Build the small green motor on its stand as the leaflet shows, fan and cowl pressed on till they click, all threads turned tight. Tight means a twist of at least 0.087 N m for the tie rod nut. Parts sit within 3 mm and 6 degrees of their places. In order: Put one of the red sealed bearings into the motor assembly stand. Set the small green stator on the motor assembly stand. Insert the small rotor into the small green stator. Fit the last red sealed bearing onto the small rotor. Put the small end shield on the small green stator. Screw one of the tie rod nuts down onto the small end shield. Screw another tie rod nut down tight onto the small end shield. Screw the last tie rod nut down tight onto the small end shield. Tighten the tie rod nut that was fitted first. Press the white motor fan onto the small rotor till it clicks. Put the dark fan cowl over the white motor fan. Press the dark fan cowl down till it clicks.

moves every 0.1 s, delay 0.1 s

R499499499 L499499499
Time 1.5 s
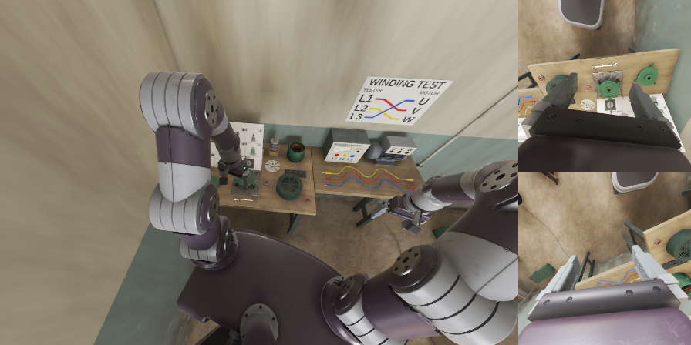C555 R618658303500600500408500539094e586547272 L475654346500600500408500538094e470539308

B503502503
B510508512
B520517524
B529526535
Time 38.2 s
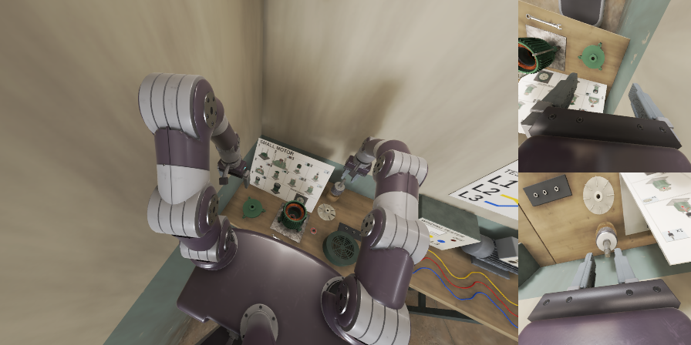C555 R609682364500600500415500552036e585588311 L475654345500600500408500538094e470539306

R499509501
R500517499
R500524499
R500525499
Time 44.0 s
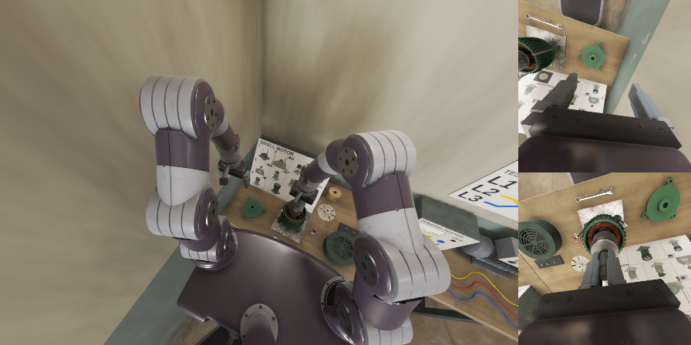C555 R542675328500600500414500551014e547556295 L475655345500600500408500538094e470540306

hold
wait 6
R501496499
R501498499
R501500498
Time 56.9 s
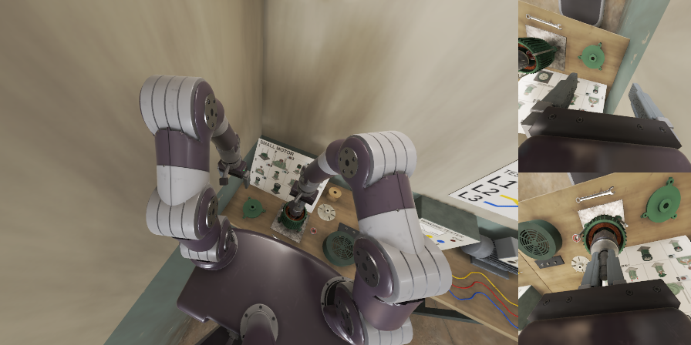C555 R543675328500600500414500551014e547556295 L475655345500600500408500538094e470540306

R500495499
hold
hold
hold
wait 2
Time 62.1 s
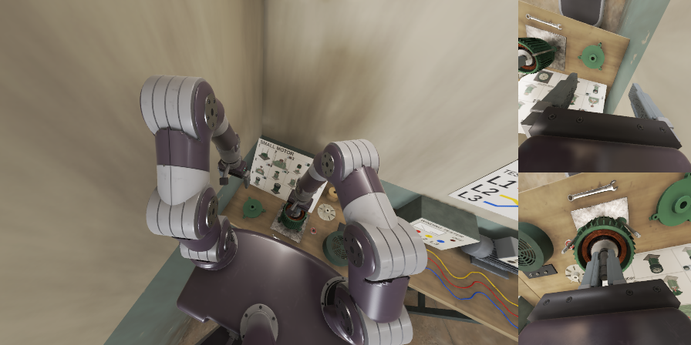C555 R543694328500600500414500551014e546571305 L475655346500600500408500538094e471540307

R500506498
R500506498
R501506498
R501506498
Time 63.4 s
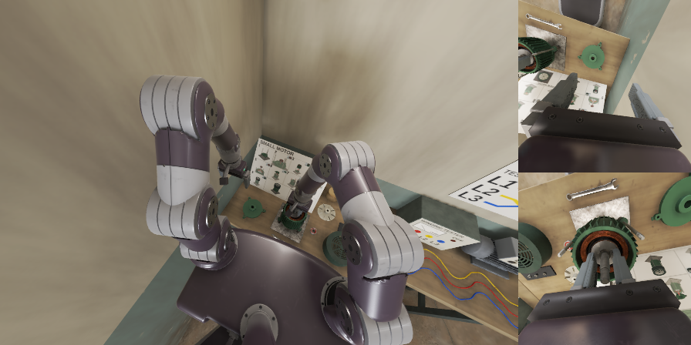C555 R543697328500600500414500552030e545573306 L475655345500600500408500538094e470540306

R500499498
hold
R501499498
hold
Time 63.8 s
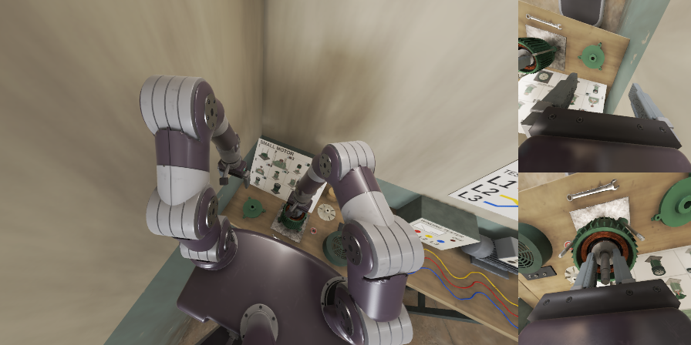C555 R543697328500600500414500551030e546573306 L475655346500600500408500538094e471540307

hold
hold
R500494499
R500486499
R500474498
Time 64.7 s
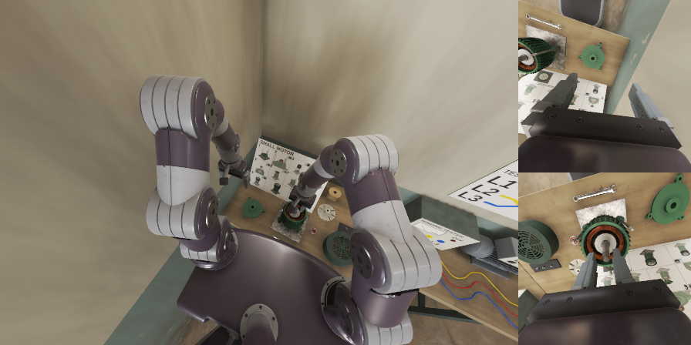C555 R543682327500600500413500550030e547561298 L475655345500600500408500538094e471540307

R510487495499487500500
R513496495499482500500
R515501493500477500500
R520504490500469499500
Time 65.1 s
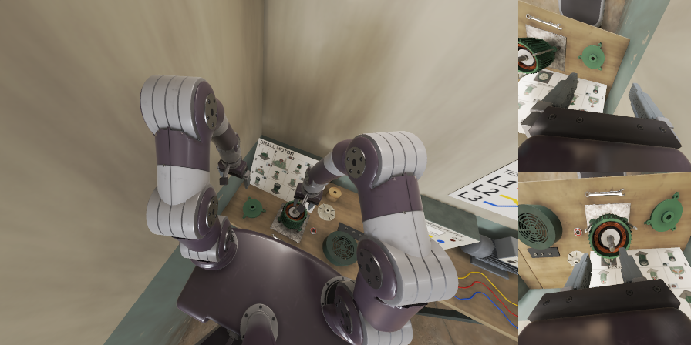C555 R547674326500600500405500532050e550555294 L475655346500600500408500538094e471540307

R525506488500462499500
R528510486500457499500
R529514486500455499500
R529524487500455500500
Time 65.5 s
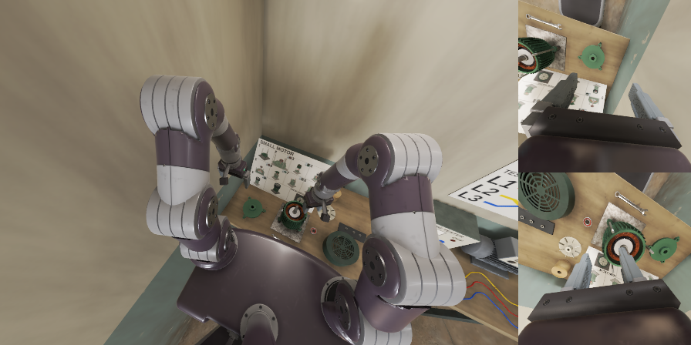C555 R557678321500600500403500476050e556556294 L475655346500600500408500538094e471540307

R528536487500457500500
R523546489501465499500
R517552492501475499500
R510553495500484499500
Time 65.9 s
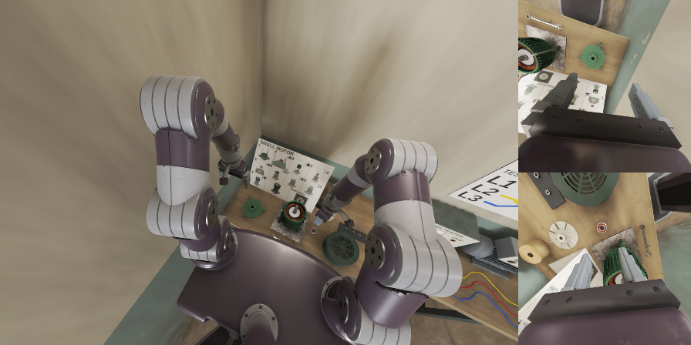C555 R569693316500600500435500424050e566567301 L475655346500600500408500538094e470540307

R505550496501492500500e509548521
R502541498501497500500e506540517
R500531500e503531512
R500522499
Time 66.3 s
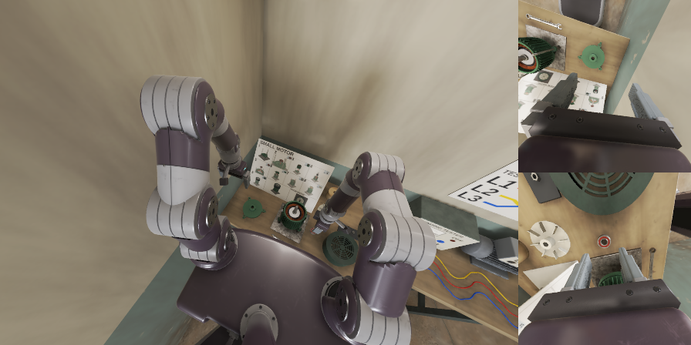C555 R572715315500600499448499415050e571588310 L475655345500600500408500538094e470540307

R500516499
R500510499
R499506499
hold
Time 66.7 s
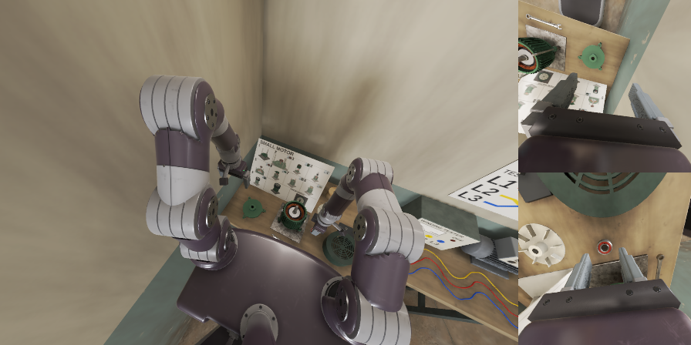C555 R572722315500600500448500415050e571595312 L475655345500600500408500538094e470540307

R500501499
hold
hold
hold
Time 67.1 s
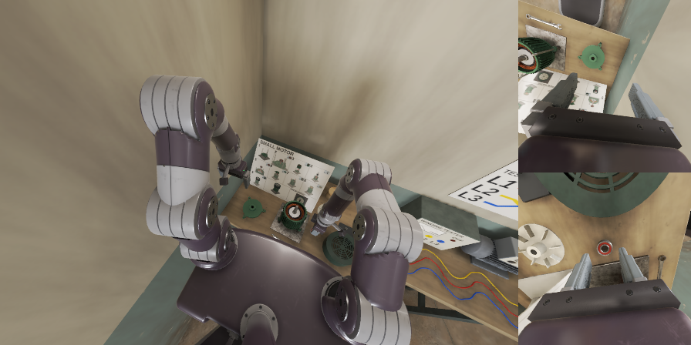C555 R572723315500600500448500415050e571596312 L475655345500600500408500538094e470540307

R500505499
R500511499500499500500
R500518499
R500523499
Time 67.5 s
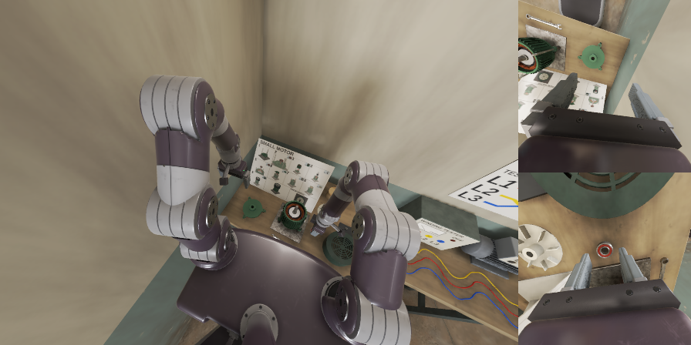C555 R572727315500600500449500414050e571599313 L475655345500600500408500538094e470540307

R500519499
R500512499
R499506499
hold
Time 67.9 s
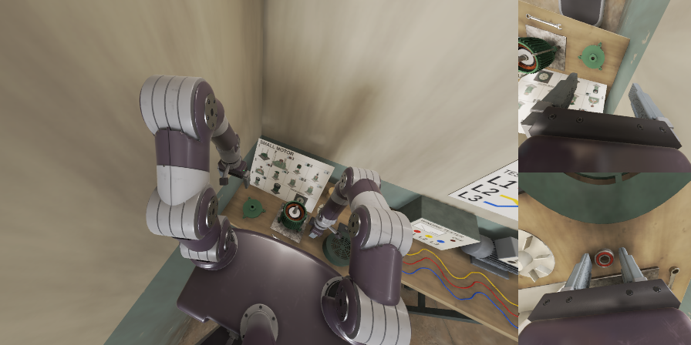C555 R572735315500600500449500414050e571607313 L475655345500600500408500538094e470540306

R500499499
R501499499500500500472
hold
hold
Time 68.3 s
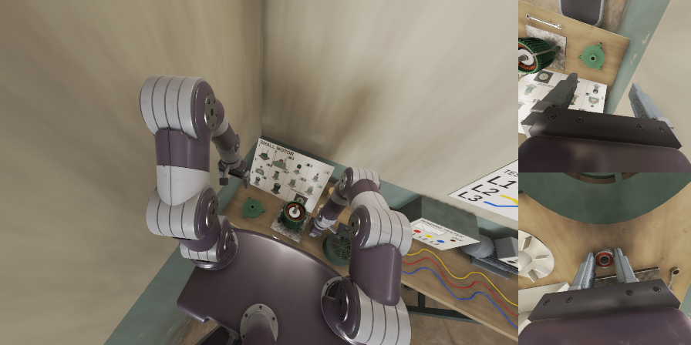C555 R572735315500600500449500414034e571608313 L475655345500600500408500538094e470540307

hold
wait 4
R499499500
hold
R500499500
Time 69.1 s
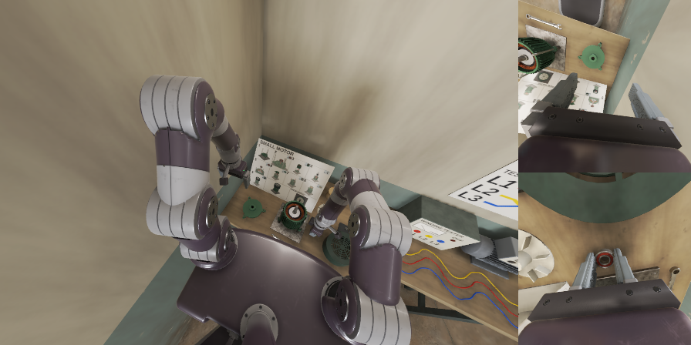C555 R572735315500600500449500414033e571608313 L475655345500600500408500538094e470540307

hold
hold
R500493499
R500484499
R500471499
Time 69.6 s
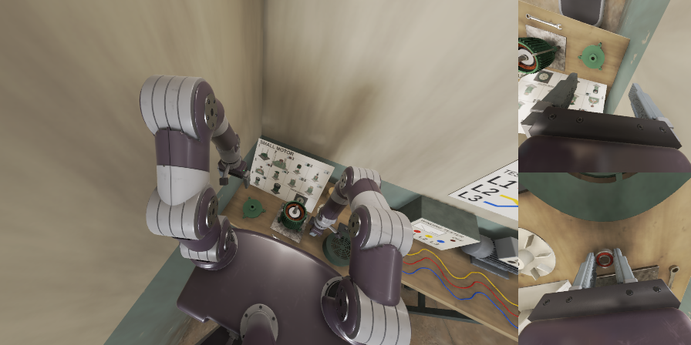C555 R572733315500600500449500414033e571606313 L475655345500600500408500538094e470540307

R499459499
R499448499500500500500
R499441499
R494439501
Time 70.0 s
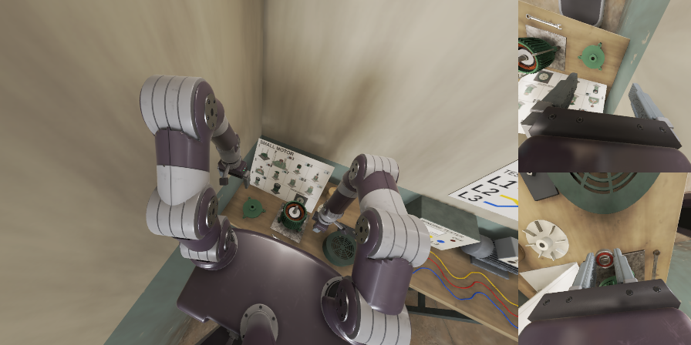C555 R571713315500600501449501414033e570589310 L475655345500600500408500538094e470540307

R488441504
R479444508
R471449512
R464454515
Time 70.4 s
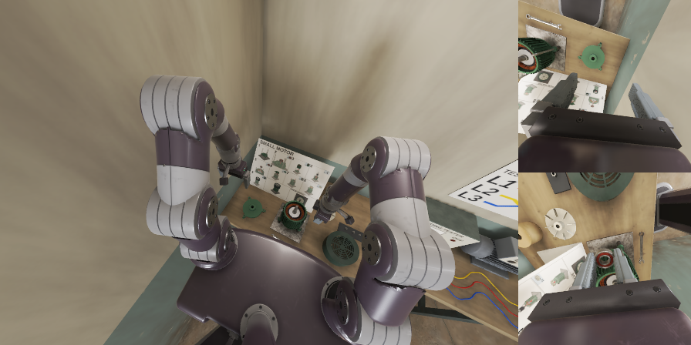C555 R565688318500600501449501414033e563565301 L475655346500600500408500538094e470540307

R459459517
R462468516
R468477513
R476491510
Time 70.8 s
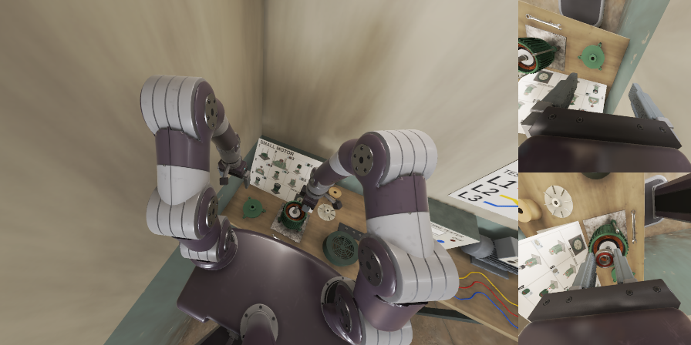C555 R549672325501600500449501414033e552554294 L476655346500600500408500538094e471540307

R484505506
R492512503
R497514501
R499511499
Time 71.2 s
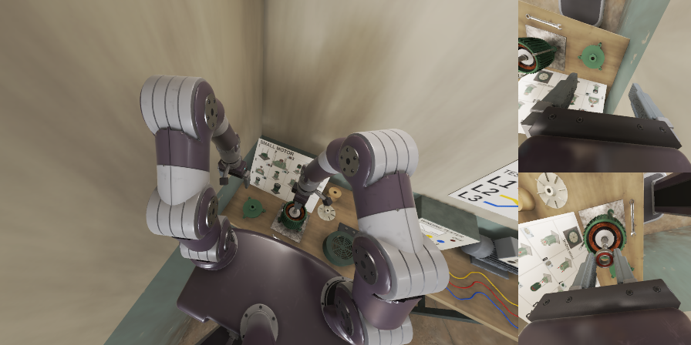C555 R543675328500600500449500414033e547555295 L475655346500600500408500538094e471540307

R500506498
hold
hold
hold
hold
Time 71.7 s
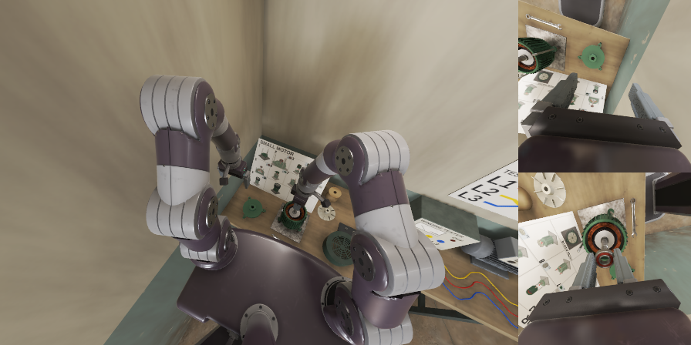C555 R543678328500600500449500414033e547558297 L475655346500600500408500538094e471540307

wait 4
R500500499
R501501499
R501503498
R501504498
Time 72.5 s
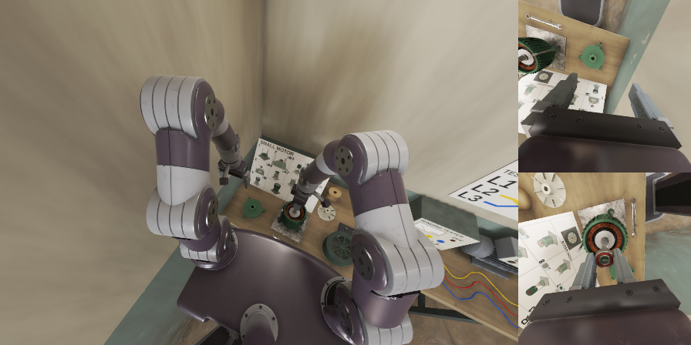C555 R543678328500600500449500414033e547558297 L475655346500600500408500538094e471540307

R501504499
R500504499
R500505498
R500505498
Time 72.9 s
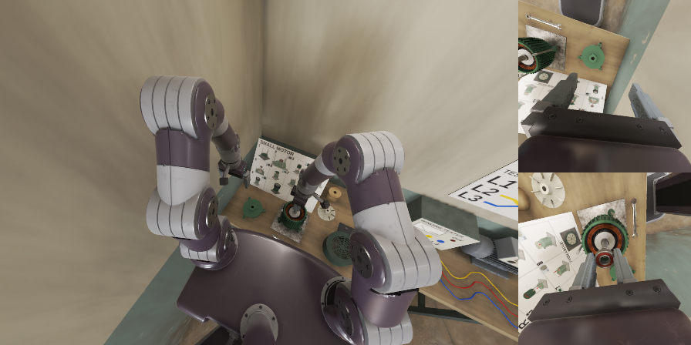C555 R543681328500600500449500414033e547560299 L475655346500600500408500538094e471540307

R501505499
R501505499
R500504498
R500504498
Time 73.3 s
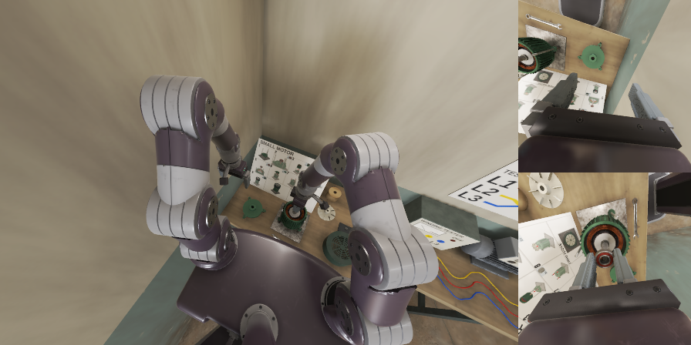C555 R543683328500600500449500414033e546562300 L475655346500600500408500538094e471540307

R500504499
R500504499
R500505499
R501505499
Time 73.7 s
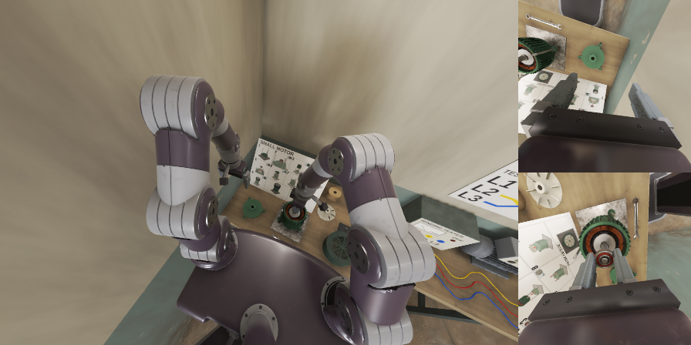C555 R543685328500600500449500414033e546563301 L475655346500600500408500538094e471540307

R501504499
R500504499
R500505498
R500505498
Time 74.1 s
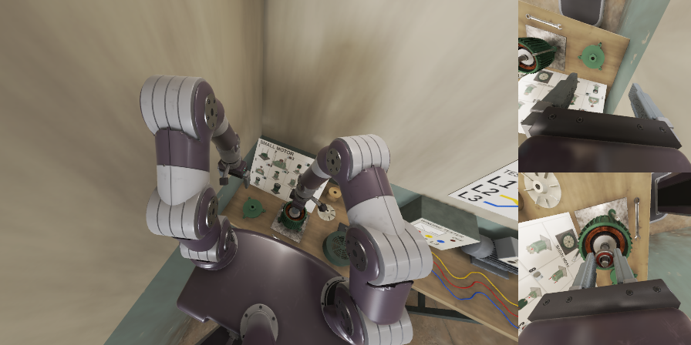C555 R543688328500600500449500414033e546565303 L475655346500600500408500538094e471540307

R501507498
R501508498
R501509498
R501511498
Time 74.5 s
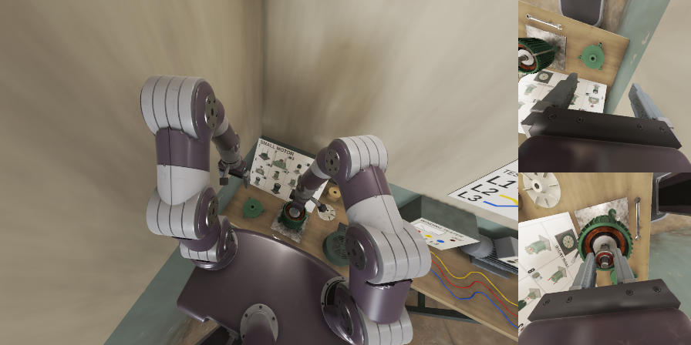C555 R543689329500600501449501414033e546566304 L476655346500600500408500538094e471540307

R501512498
R501511498
R501511498
R501512498
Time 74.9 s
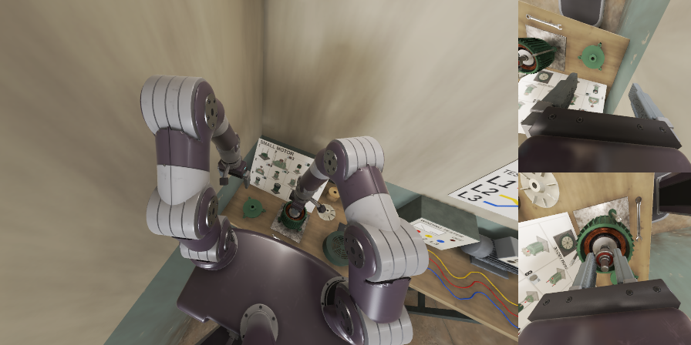C555 R543691329500600501449500414033e546568305 L476655346500600500408500538094e471540307

R501512498
R501511498
R501511498
R501512498
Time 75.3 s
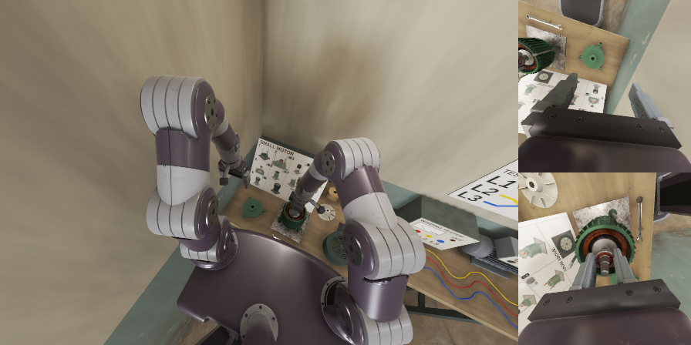C555 R543694329500600501449500414033e546570306 L476655346500600500408500538094e471540307

R501512498
R501511498
R501511498
R501511498
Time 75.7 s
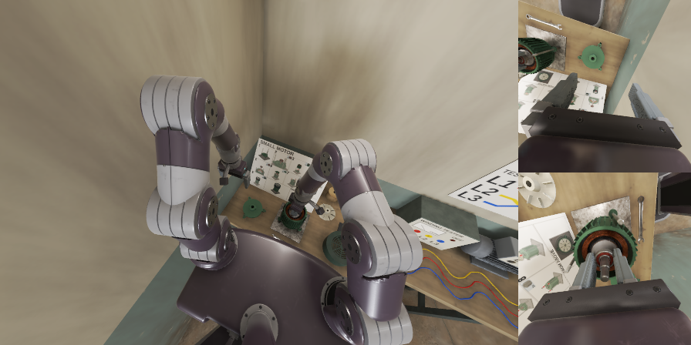C555 R543696329500600501449500414033e546572307 L476655346500600500408500538094e471540307

R501511498
R501510498
R501509498
R501510498
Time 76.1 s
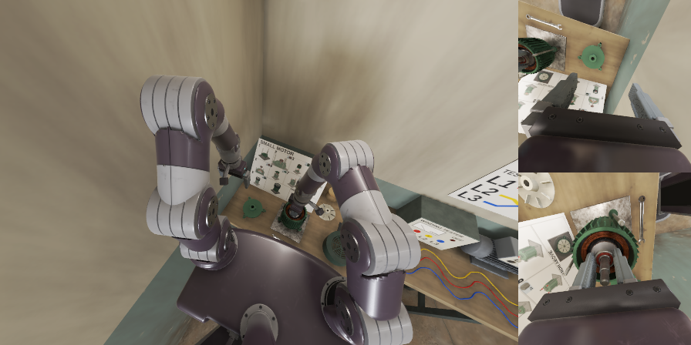C555 R543697329500600500449500414033e546574308 L476655346500600500408500538094e471540307

R501511498
R501512498
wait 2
R501509498
R501506498
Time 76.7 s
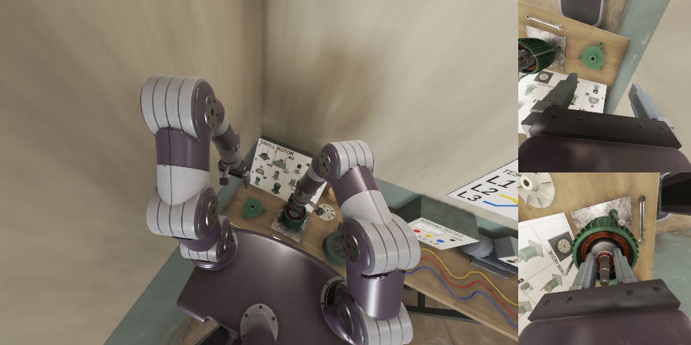C555 R543698329500600501448501414033e546574308 L476655346500600500408500538094e471540308

R501503498
R501500498499500500512
hold
R501499498
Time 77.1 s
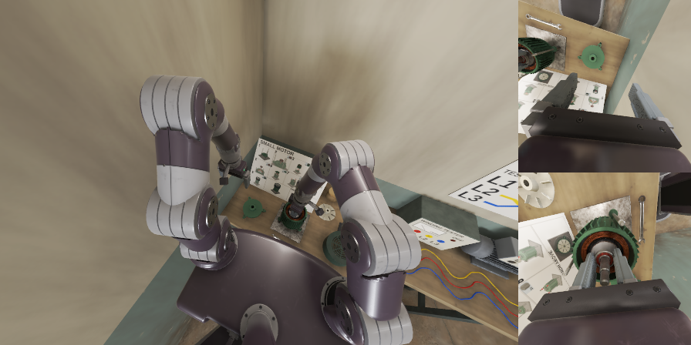C555 R543697328500600501448500414033e546573307 L475655346500600500408500538094e471540307

hold
hold
hold
R500500499
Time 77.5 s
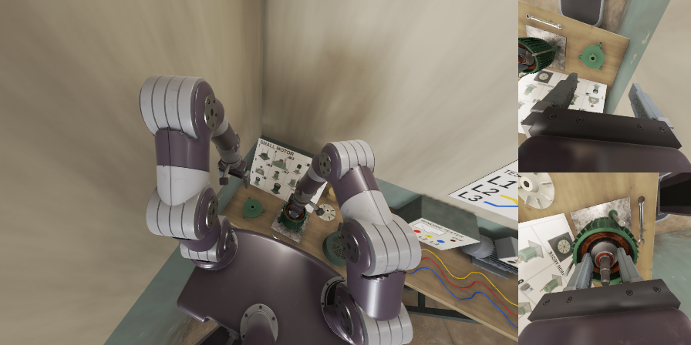C555 R543697328500600500448500414045e546573307 L475655345500600500408500538094e471540307

hold
hold
R500493499 L502505499500498500462
R500485499 L504513499500496500500
R500474498 L507526499500493500500
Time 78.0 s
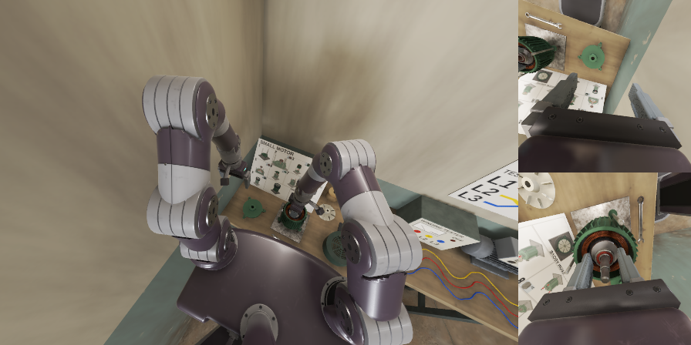C555 R543695328500600500448500414045e546572307 L476657346500600500407500536079e471540308

R501464499 L511537500500490500500
R501464499 L514548500501488500500
R502471498500501500500 L515554500501486500500
R507480497500502500500 L515557500501485500500
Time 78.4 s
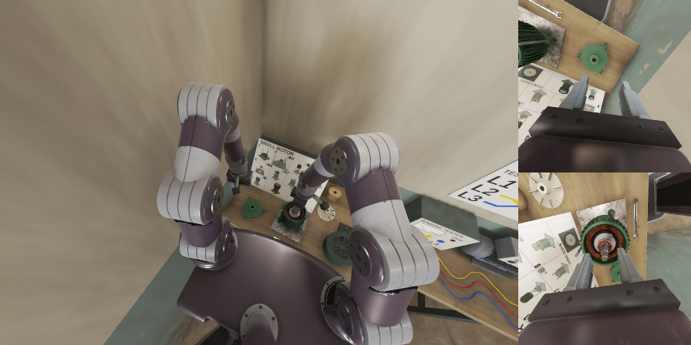C555 R543681328500600500448500414045e547562300 L481675346500600499402500521056e475550321

R513487494500504500500 L516557500501484500500
R522490491500508500500e506495497 L516555500501485500500e517552522
R532491488499512500500e508494499 L514552500501486499500e515551514
R544489485500516500500 L512543499501489499500e513542514
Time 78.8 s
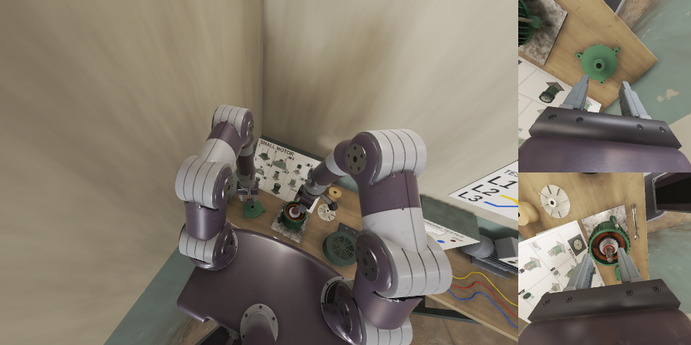C555 R550675325500600500440500420045e550555295 L487701347499600499400499498056e484572335

R552488482500519500500 L509532499501492500500e512532515
R556487481500520500500 L505524500501495500500e508524512
R556487481500520499500 L502517500
R555486481499521499500e517495489 L500511499e503511507
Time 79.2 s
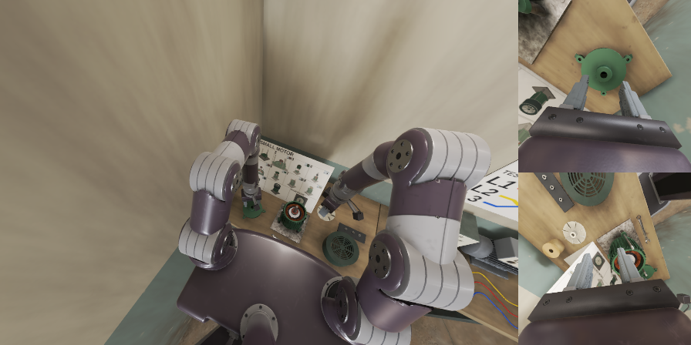C555 R573671318499600501420500439045e564551290 L490715347500600499401499487056e488588341

R554486481499520499500e515496490 L500506499e502506507
R548488483500517499500e523499479
R541490486500515500500e518500482 L500501499
R528493489500511499500e512500490
